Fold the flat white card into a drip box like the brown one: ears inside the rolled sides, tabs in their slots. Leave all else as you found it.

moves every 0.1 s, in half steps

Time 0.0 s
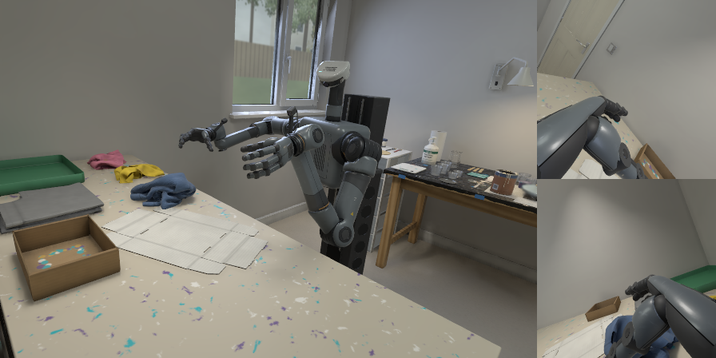C518 R430574573519538410412467467096t517487622i529606624m506607625r482607621e508565683 L490552447404525487485495599096t517513622i529394624m506393625r482393621e566622488

hold
R500496500 L500496500
R500486500e500488500 L500488500e500488500
R500474500e500474500 L500474500e503474501
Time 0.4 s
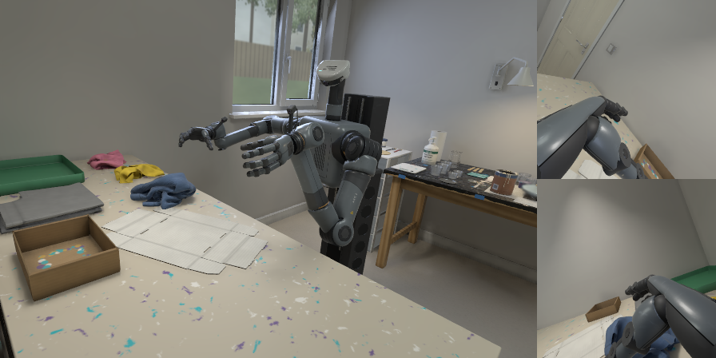C518 R429571572519538410412467467096t517487622i529606624m506607625r482607621e507564683 L489550447404525487485495599096t517513622i529394624m506393625r482393621e566621487

R502462499e500462500 L502462499e503462501
R502454499e500454500 L502454499e497456497
R500448500e500450500 L500448500e489452494
R500452500e500456500 L500452500e492456497
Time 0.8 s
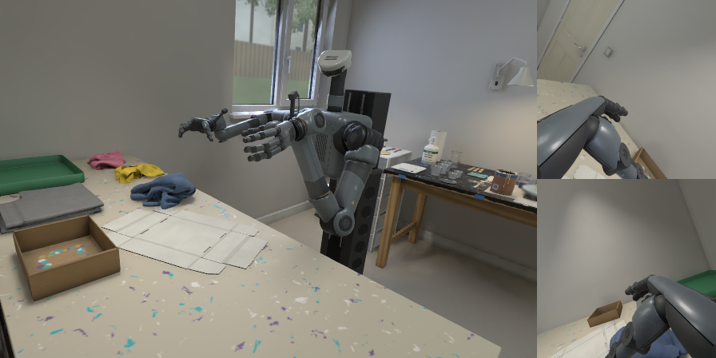C518 R430561572519538410412467467096t517487622i529606624m506607625r482607621e507554683 L490540447404525487485495599096t517513622i529394624m506393625r482393621e565612487

R500458500e500460500 L500458500e500458500
R501460502e500460500 L500460500e503460501
R501460502e500458500 L500458500e500460500
R500458500e500458500 L500458500e500458500
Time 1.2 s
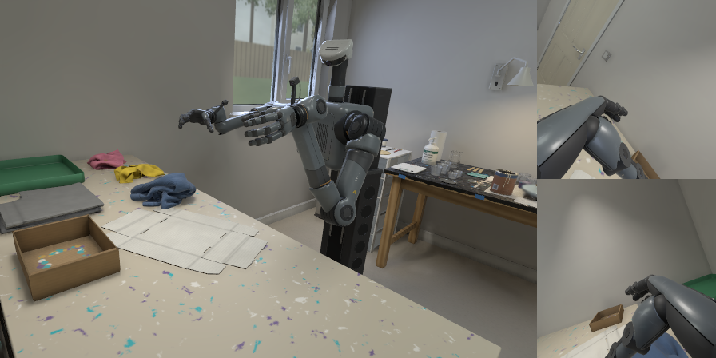C518 R430552573519538410412467467096t517487622i529606624m506607625r482607621e508545683 L490531447404525487485495599096t517513622i529394624m506393625r482393621e564603487

R499458498e500460500 L500460500e501460502
R500460500e500460500 L502460499e503460501
R500462500e500460500 L502460499e503460501
R502458499e500458500 L500458500e500458500
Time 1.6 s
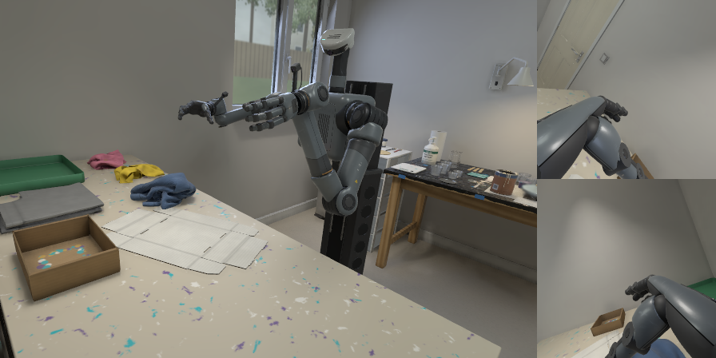C518 R430543572519538410412467467096t517487622i529606624m506607625r482607621e507536683 L490522447404525487485495599096t517513622i529394624m506393625r482393621e565594487

R502458499e500460500 L500460500e500460500
R500460500e500460500 L500460500e500460500
R500462500e500462500 L500462500e503462501
R500470500e500466500 L500468500e509464505
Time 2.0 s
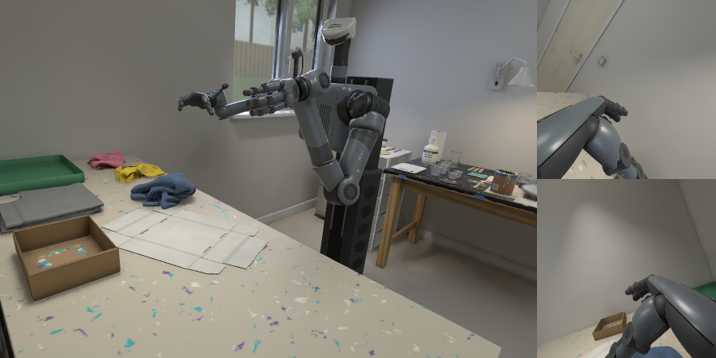C518 R430535572519538410412467467096t517487622i529606624m506607625r482607621e507527683 L490513447404525487485495599096t517513622i529394624m506393625r482393621e565585487

R500482500e500478500 L501482502e512478508
hold
L500500500
hold
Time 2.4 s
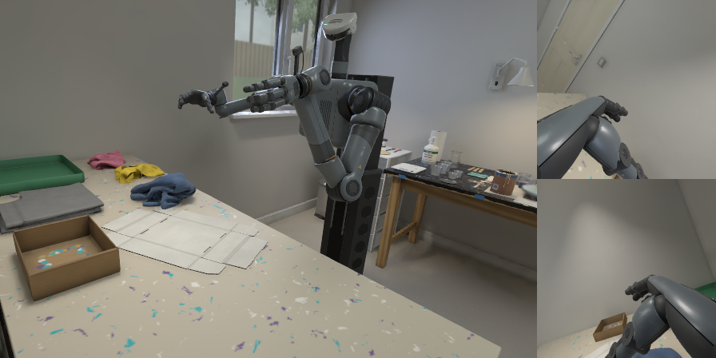C518 R430533573519538410412467467096t517487622i529606623m506607625r482607621e507525683 L490512447404525487485495599096t517513622i529394624m506393625r482393621e566582488

hold
hold
B503500503
B512500513
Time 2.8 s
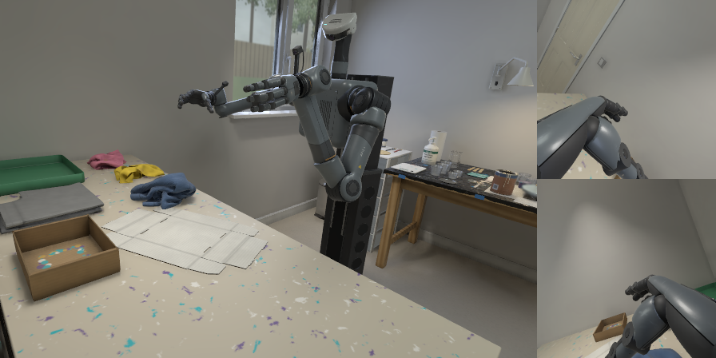C518 R429533572519538410412467467096t517487622i529606624m506607625r482607621e507525683 L490512446404525486485495599096t517513622i529394624m506393625r482393621e566582487

B527501528
R492504492 L494504492 B542502544
R490506487 B552503553
B555503555
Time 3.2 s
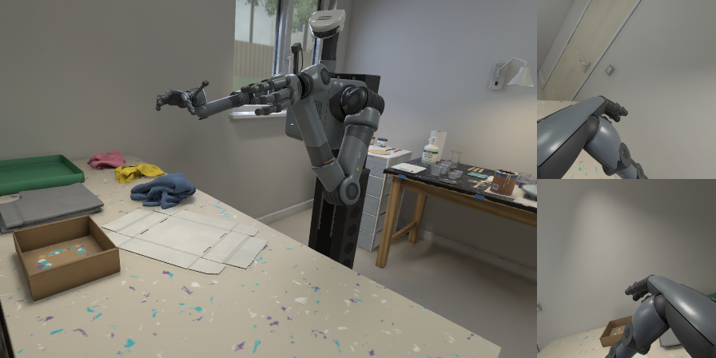C518 R414534542531538413417467455096t517487622i529606623m506607625r482607621e481525665 L492512426407525473471495596096t517513622i529394624m506393625r482393621e562582478

B553503552
B545502544
B532501531
R505496507 L505496507 B516500514
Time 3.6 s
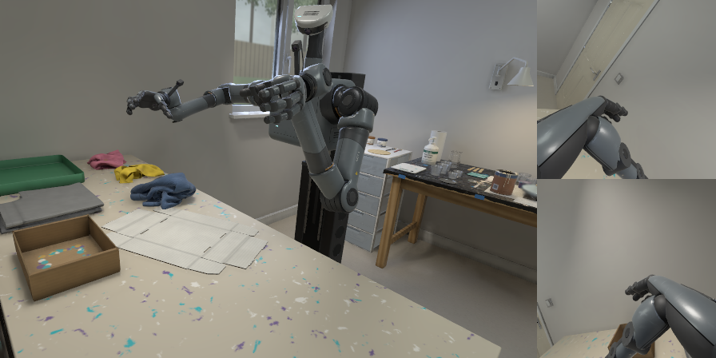C518 R404534512542539418423467445096t517487622i529606623m506607625r482607621e453525641 L495513406411526463460495592096t517513622i529394623m506393625r482393621e559582467

R505496511 L504496509 B504500507
R506494513 B501500516
R505496507 B503500533
L502502495 B506500551
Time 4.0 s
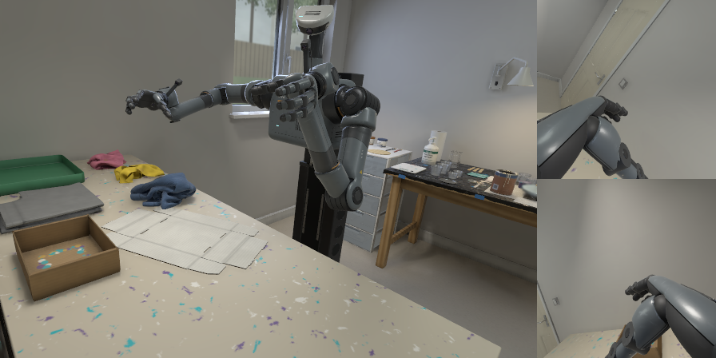C518 R407533505547538420426466441096t517487622i529606623m506607625r482607621e448525635 L504511405413525457454496589096t517513622i529394623m506393625r482393621e562582467

R498504486 B508501563
L500504491 B509501569
R504498498 B509501570
B509501569
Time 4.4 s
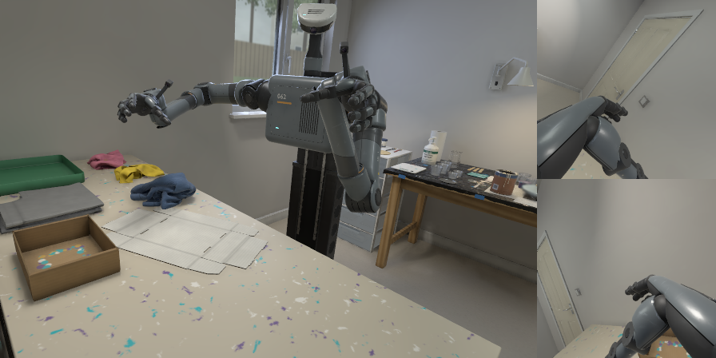C518 R418533472562538432440467427096t517487622i529606623m506607625r482607621e431525611 L533512395424525440437495578096t517513622i529394623m506393625r482393621e577582468

B508501566
B507501558
B506501546
B504500533
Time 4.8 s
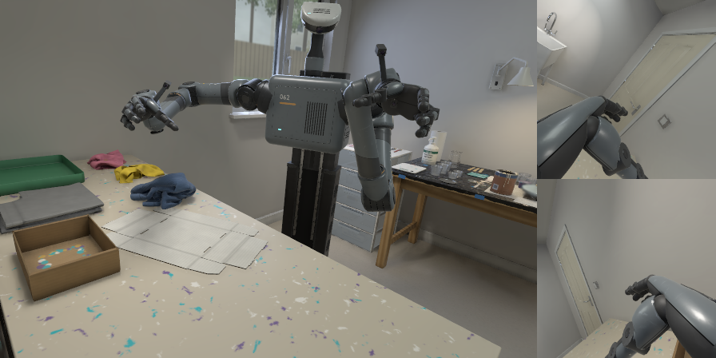C518 R431534450573538443453467418096t517487622i529606623m506607625r482607621e420525587 L558512392435525428425495566096t517513622i529394623m506393625r482393621e589582473

R498498505 B502500518
L497496503
R496498506 L494498502
R496500502
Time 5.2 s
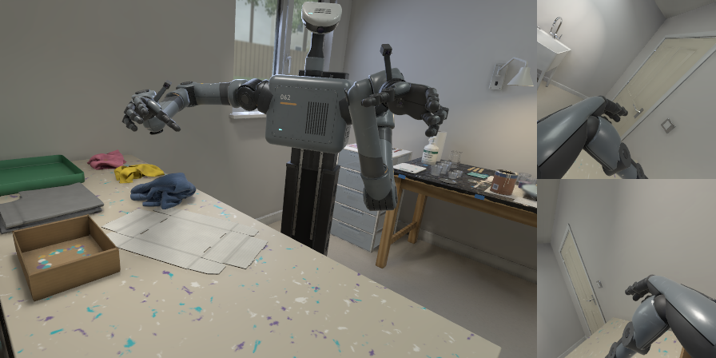C518 R433533448574538444455467417096t517487622i529606623m506607625r482607621e419525582 L560512393436525427424495565096t517513622i529394623m506393625r482393621e591582473

hold
hold
hold
hold
